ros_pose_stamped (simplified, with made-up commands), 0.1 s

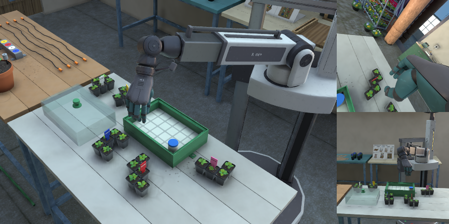R 558 -411 1114, -1 0 -100, 99 10 -1, 32, tips 15 23 122, 21 71 123, 4 69 123, -12 70 120, -27 72 108. Base. Camera 1342 -32 1852, -72 -27 -64, -37 93 2
pose: {position: {x: 0.5584, y: -0.4112, z: 1.1143}, orientation: {x: -0.670, y: -0.743, z: 0.003, w: 0.002}}
gripper: {position: 0.0323}
thumb: {thumb_x: 0.0152, thumb_y: 0.0227, thumb_z: 0.1223}
index: {index_x: 0.0211, index_y: 0.0708, index_z: 0.1231}
middle: {middle_x: 0.0041, middle_y: 0.0693, middle_z: 0.1231}
ring: {ring_x: -0.0124, ring_y: 0.0697, ring_z: 0.1198}
little: {little_x: -0.0273, little_y: 0.0718, little_z: 0.1079}
base: {forward: 0.0000, left: 0.0000, turn_left: 0.000}

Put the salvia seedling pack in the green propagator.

pose: {position: {x: 0.5883, y: -0.4007, z: 1.0559}, orientation: {x: -0.568, y: -0.823, z: 0.001, w: 0.001}}
gripper: {position: 0.0168}
thumb: {thumb_x: 0.0157, thumb_y: 0.0307, thumb_z: 0.1202}
index: {index_x: 0.0211, index_y: 0.0644, index_z: 0.1221}
middle: {middle_x: 0.0041, middle_y: 0.0667, middle_z: 0.1221}
ring: {ring_x: -0.0125, ring_y: 0.0693, ring_z: 0.1198}
little: {little_x: -0.0271, little_y: 0.0713, little_z: 0.1080}
